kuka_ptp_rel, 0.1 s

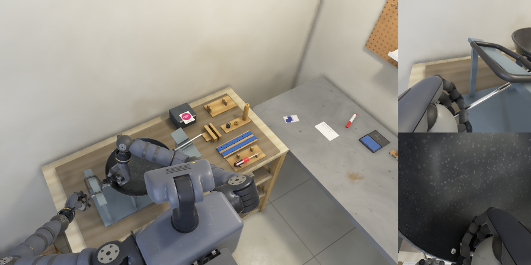R joints 52 -1 -50 67 64 -96 155, 531 117 170, -1 85 -53, -37 -50 -79, 0, tips 17 38 105, 20 50 105, 7 44 67, -10 42 60, -22 40 54. L joints 71 62 -113 96 126 5 -1, 538 234 96, 7 -61 -79, -100 0 -9, 0, tips 17 -41 105, 19 -56 107, 7 -45 63, -10 -43 56, -22 -41 51. Torso joints 772. Base. Camera -297 180 1478, 52 -33 -78, -51 -86 2

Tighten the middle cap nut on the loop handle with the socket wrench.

R: PTP_REL {A1 -0.12, A2 0.07, A3 0.24, A4 0.03, A5 0.21, A6 0.00, A7 0.24}
L: PTP_REL {A1 -2.09, A2 0.06, A3 0.72, A4 0.94, A5 -1.50, A6 5.19, A7 -0.45}
L: GRIP(0.5)
